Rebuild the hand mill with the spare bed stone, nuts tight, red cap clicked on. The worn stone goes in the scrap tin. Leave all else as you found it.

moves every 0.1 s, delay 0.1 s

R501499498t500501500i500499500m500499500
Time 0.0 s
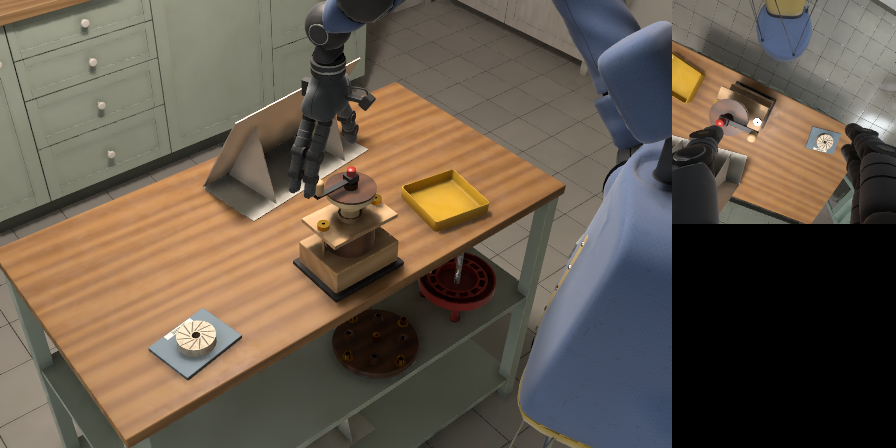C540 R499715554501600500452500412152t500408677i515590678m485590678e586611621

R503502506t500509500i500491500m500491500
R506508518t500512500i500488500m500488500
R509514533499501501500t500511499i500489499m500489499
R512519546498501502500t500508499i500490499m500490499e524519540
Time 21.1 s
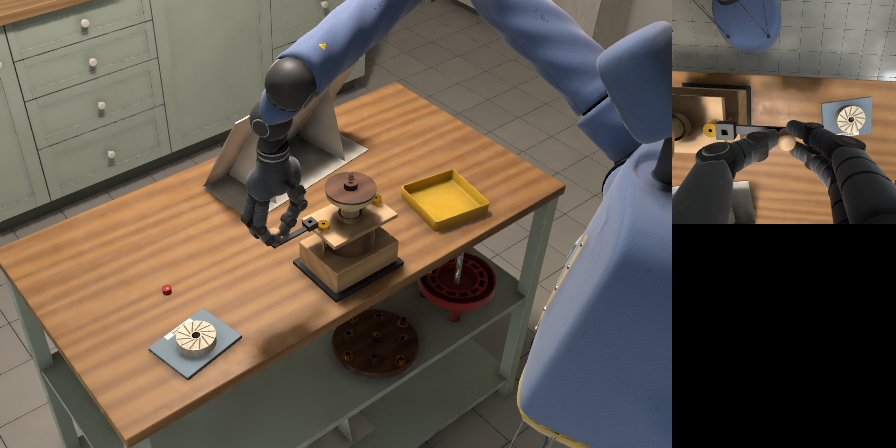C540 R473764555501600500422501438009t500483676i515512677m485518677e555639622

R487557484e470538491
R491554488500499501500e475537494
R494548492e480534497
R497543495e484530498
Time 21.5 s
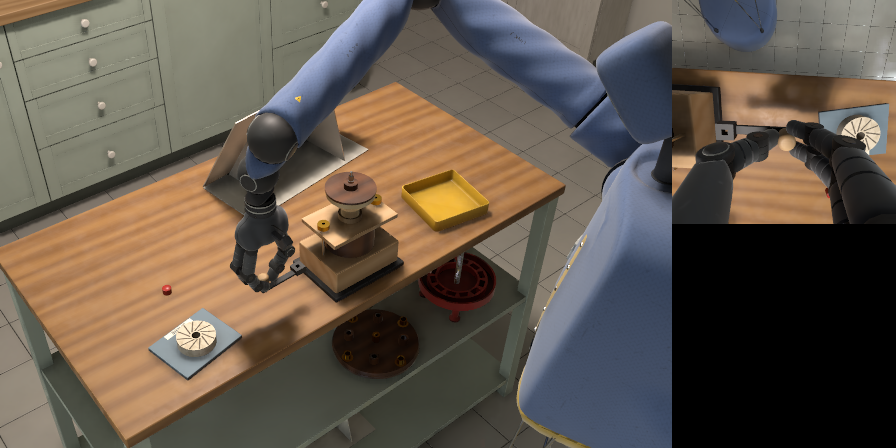C540 R467788549501600500422501437009t500483676i515512677m485518677e542654617

R499535497e488526500
R501529498e491522501
R501522499
R501516499i500489496
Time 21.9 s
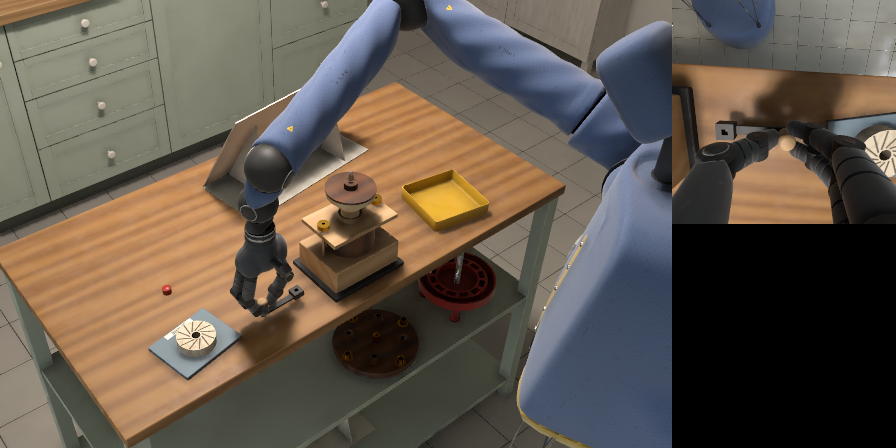C540 R466804548501600500422500437009t500483676i515512677m485518677e536665616

R500508499
hold
hold
Rt500509496i500495498m500493497
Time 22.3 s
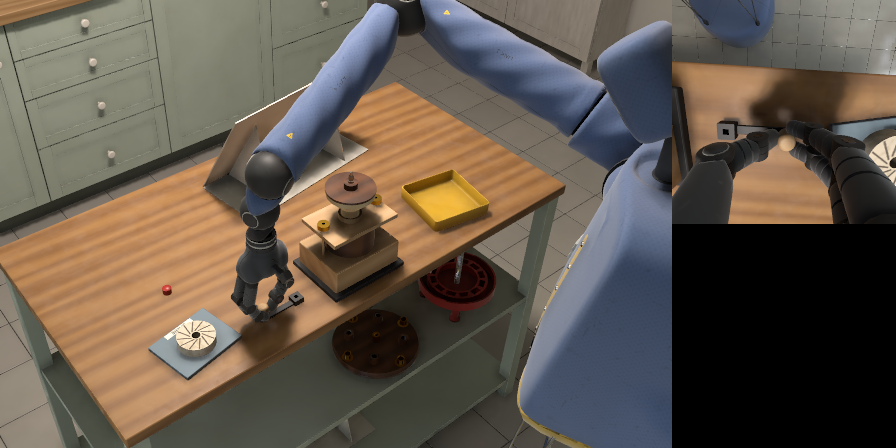C540 R466806548500600500422500437009t500483676i515512677m485517677e535668616

Rt500501500i500499500m500499500
R500500499t500499500i500502500m500501500
Rt500498500i500503500m500503500
R500499499t500497499i500504500m500504500
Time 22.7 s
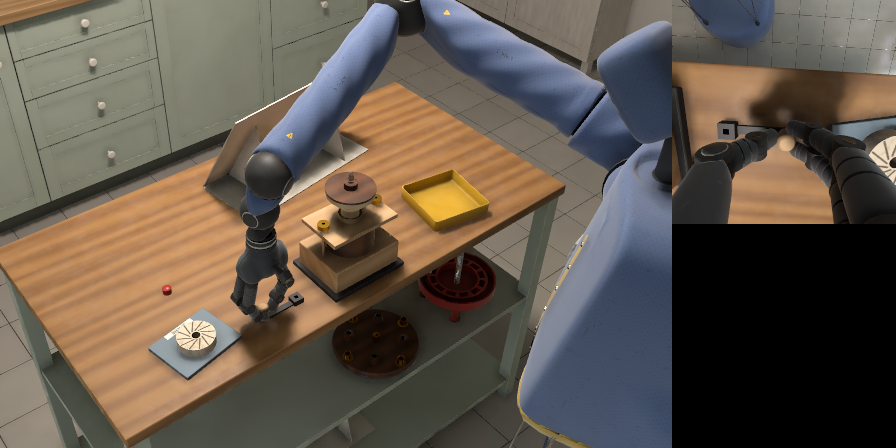C540 R466807548500600500422500437012t500481676i515513677m485519677e535668616

R501496498t500501500i500501500m500499500
R501484498t500492500i500512500m500508500
R501471499500499500500t500484501i500520501m500516501e507483500
R501457503500496500500t500476500i500527501m500525500e512472500
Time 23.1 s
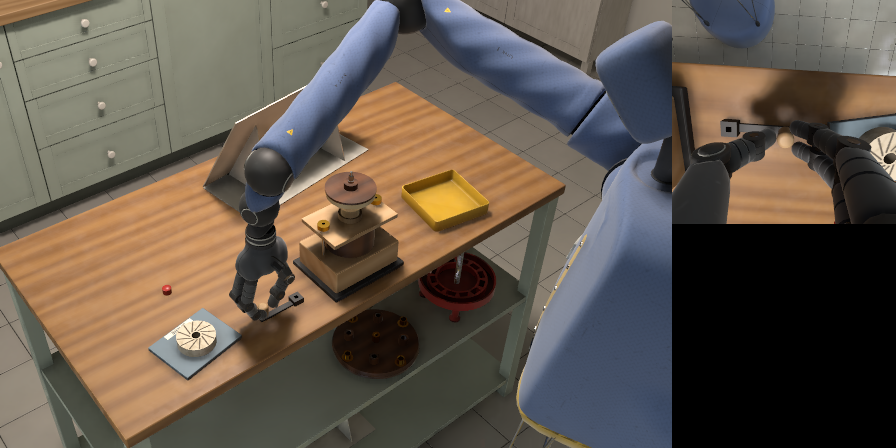C540 R466803548500600500422500437023t500476676i515520677m485524677e536667616

R501448507501493500500t500473500i500528501m500528500e516467501
R502444515501489500500t500473500i500528500m500528500e521465505
R504446523500487499500t500473500i500528500m500528500e526465508
R507449530500486499500t500481500i500521500m500518500e530466512
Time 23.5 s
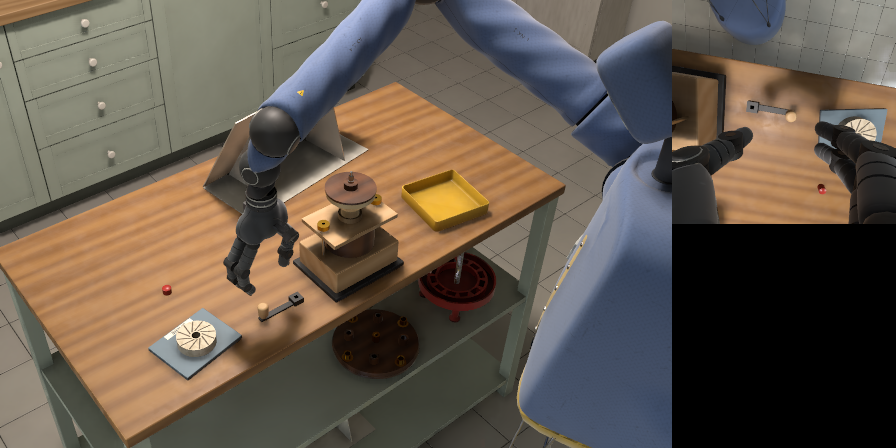C540 R467781553499600500431500428090t500443677i515554678m485557678e544652618

R511453535500484499500e532469515
R517458538500483499500e535472518
R523464540501483499500e538474520
R530469540501483500500e541477522
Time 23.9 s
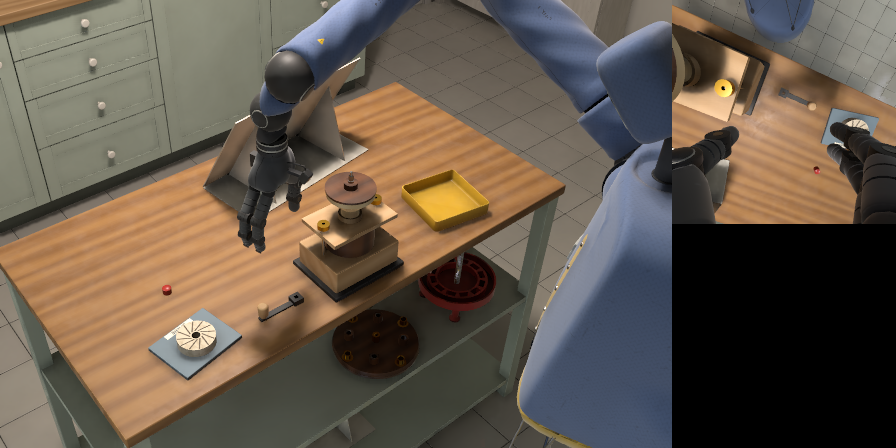C540 R473762569499600500451499413119t500429677i515570679m485570678e559637625

R537473538501483499500e543480524
R544478533500484499500e545484525
R548483527500486499500e546487524
R550488521501488499500e544490523
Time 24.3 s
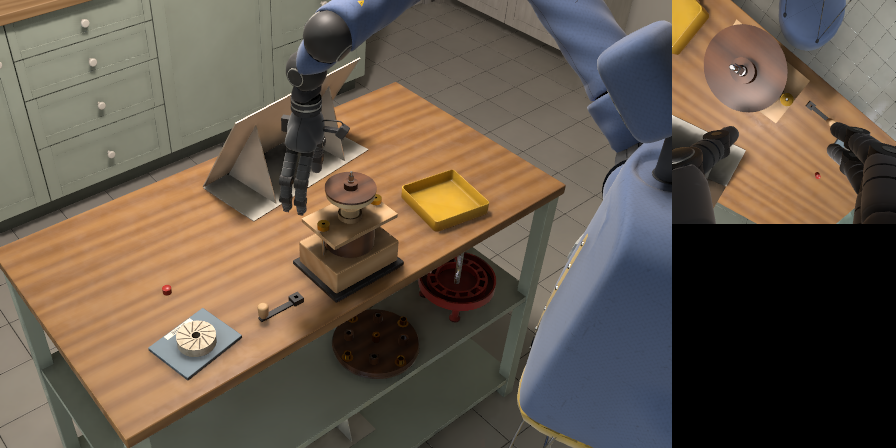C540 R490751586499600499474499404119t500429677i515570679m485570678e580628635

R549491514501490499500e540493520
R540494506501493499500e531496515
R528497501500496499500e520499510
R514499499e508501505
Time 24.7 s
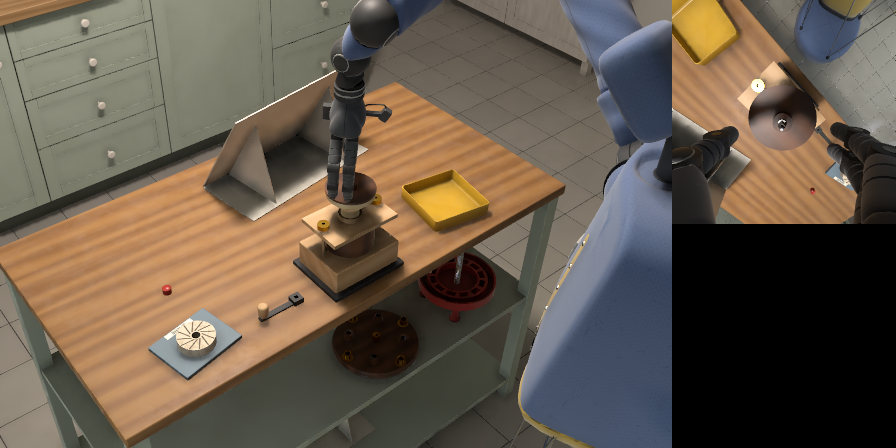C540 R509748591499600500487500401119t500429677i515570679m485570678e598624644

hold
hold
hold
R501508499
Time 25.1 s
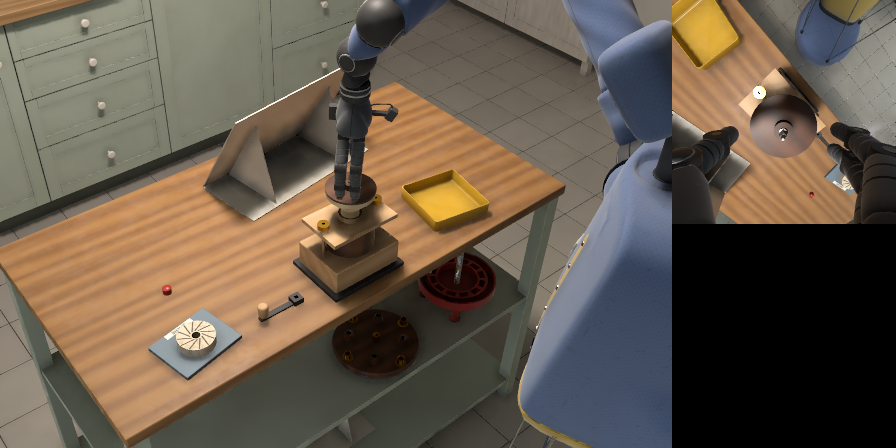C540 R511748591500600500488500401119t500429677i515570679m485570678e601623645

R501517500501499500500
R500522500
R499522499t500506500i500497500m500496500
R500518498500500500500i500496500m500495500
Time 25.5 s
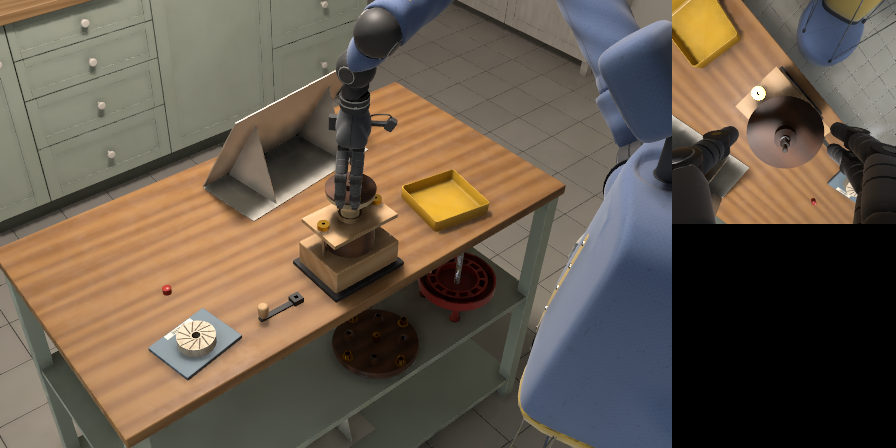C540 R511755592500600500488500401119t500429677i515570679m485570678e598627646

R501512498m500495500e495507503
Ri500496500m500496500
R501500498i500496500
Rt500498500i500499500
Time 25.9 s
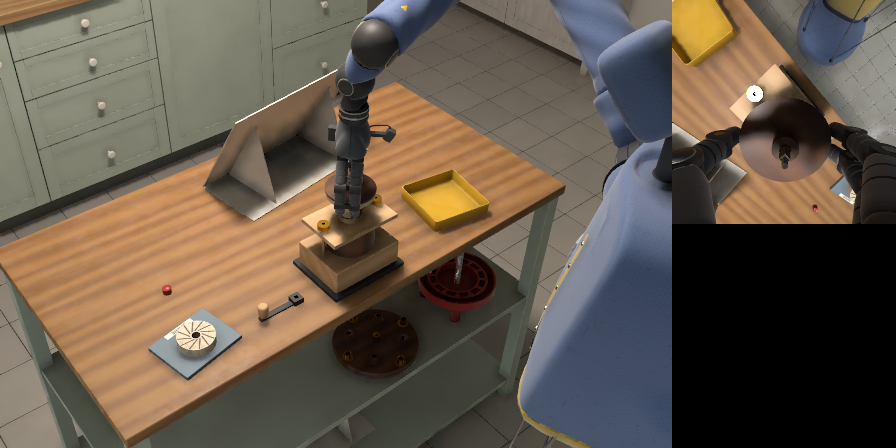C540 R511761592500600500488500401108t500434677i515566678m485565678e595629647

Rt500505500i500495500m500494500
Rt500504500m500495500
Rm500495500
Rt500498500i500496500m500501500
Rt500506500i500495500m500494500
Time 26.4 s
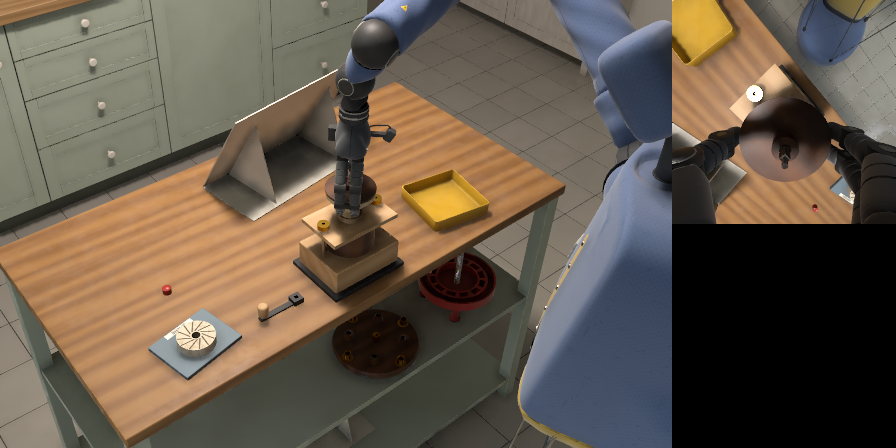C540 R511761592500600500488500401103t500436677i515561678m485561678e595629647

Rt500515500i500490500m500488500
Rt500522499i500486500m500483500
Ri500486500
Rt500522499i500483500m500481500
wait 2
R501491498i500484499
R501481498
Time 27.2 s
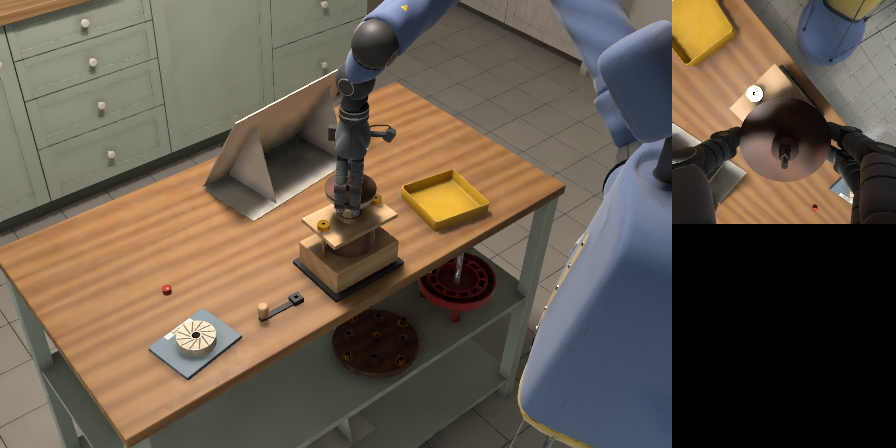C540 R511761592500600500488500401099t500438677i515559678m485559678e595629647

R500469498
R500460498e515483493
R500455498e517480490
R500454499e517481490
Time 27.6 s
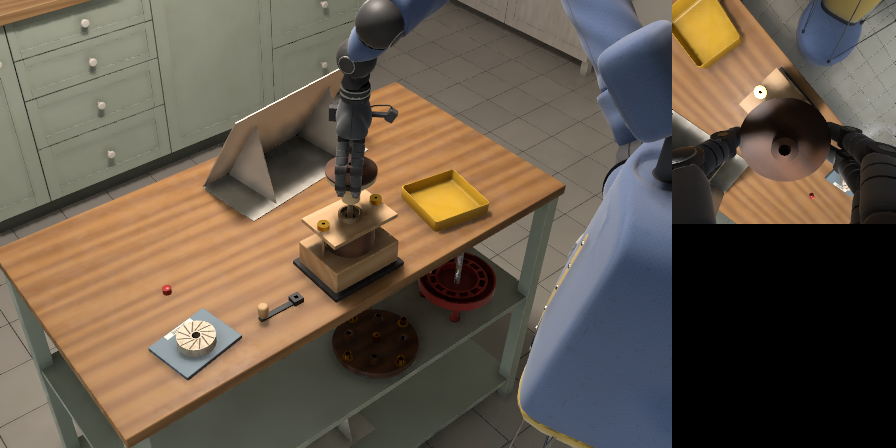C540 R511747592500600500488500401099t500437677i515559678m485559678e600624645

R500454499e516482490
R499456498e513483489
R490465495e501486487
R479478493e486491484
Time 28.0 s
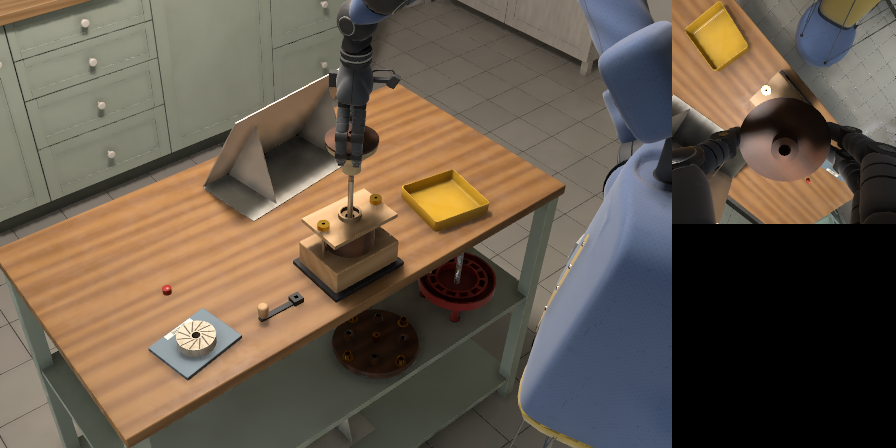C540 R510728591499600500488500401099t500437677i515559678m485559678e608616640

R462497492e467500483
R449513492e453509482
R444524494e448516483
R445529497e449520484
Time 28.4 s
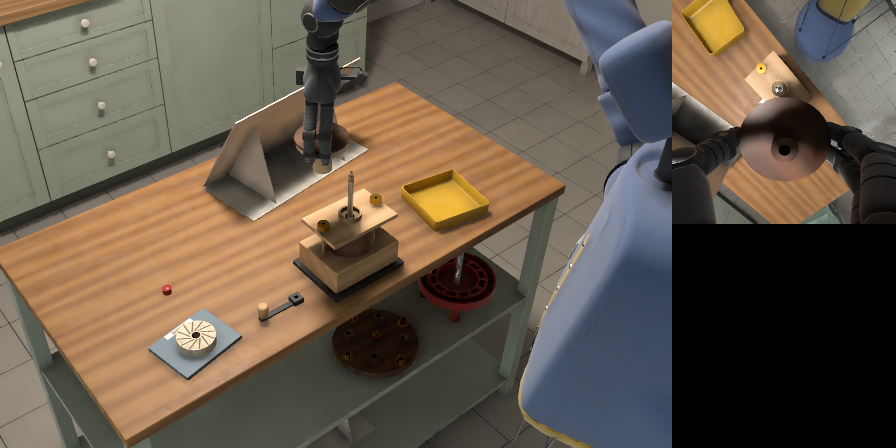C540 R492729589501600500488500401099t500437677i515559678m485559678e595614632

R447532501e451524486
R449534504e452527487
R450537506e454530487
R450538509e455532486
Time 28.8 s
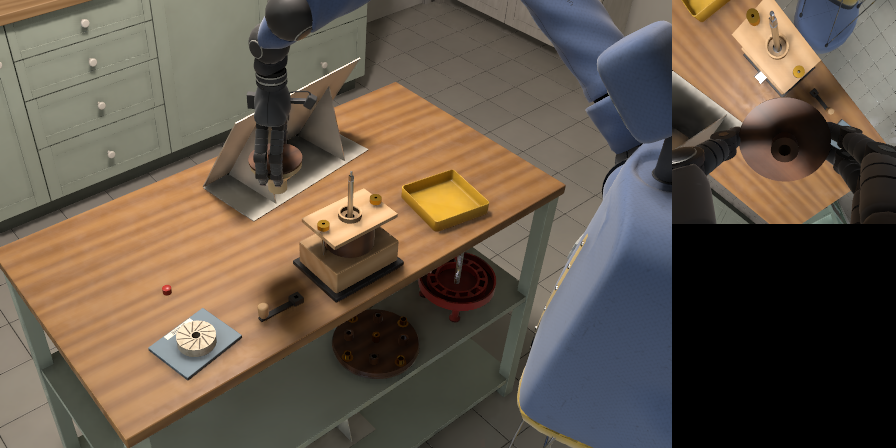C540 R469743590501600500488500401099t500437677i515559678m485559678e573623625

R450538512
R452538514
R454540517501500501500
R455540519e460540482
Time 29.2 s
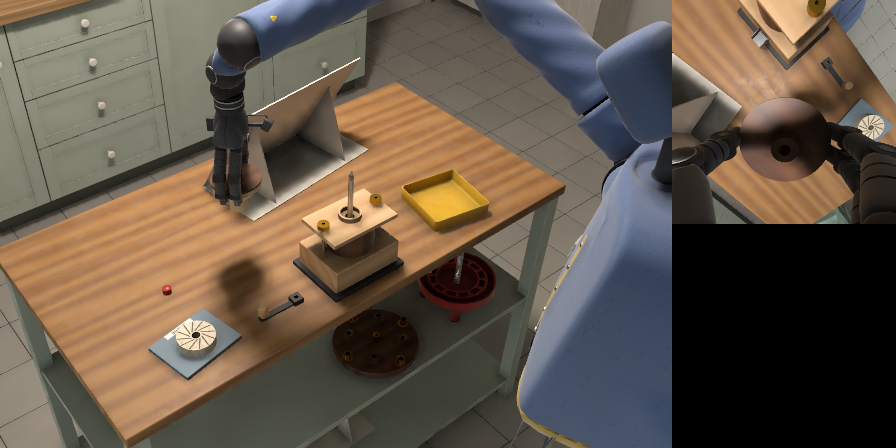C540 R447760596501600499488500401099t500437677i515559678m485559678e554637619

R456539521
R459538523502500502500e465553490
R463537523e468563497
R468535523e471564495
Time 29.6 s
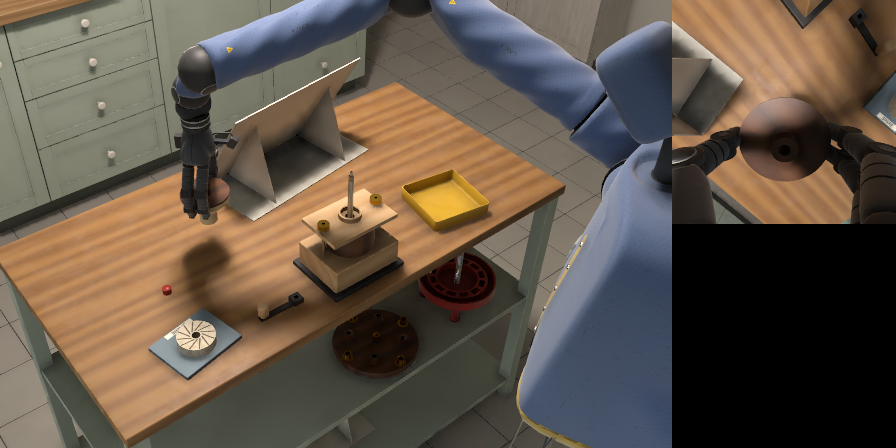C540 R428778605502600500489500401099t500437677i515559678m485559678e538656612

R474530522e475553489
R480526518
R485521512
R491519509e487536491
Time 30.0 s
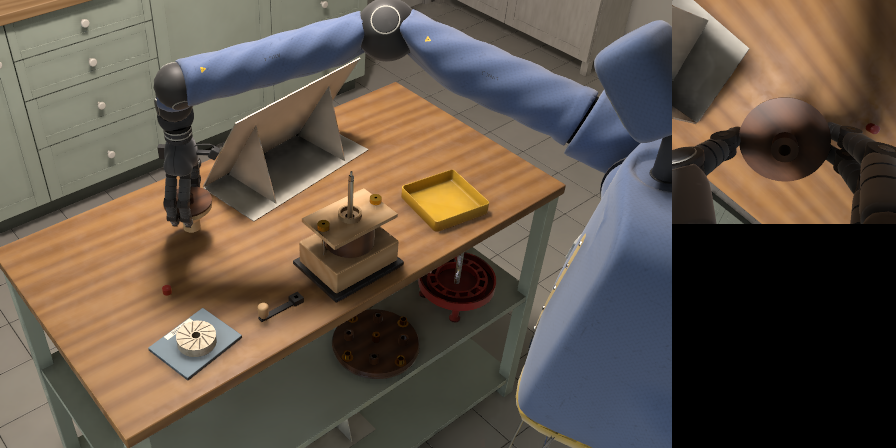C540 R417791614501600500489500401099t500437677i515559678m485559678e528677608

R497515505e491530496
R501512503e495518498
R501505500e496510496
Re496506494
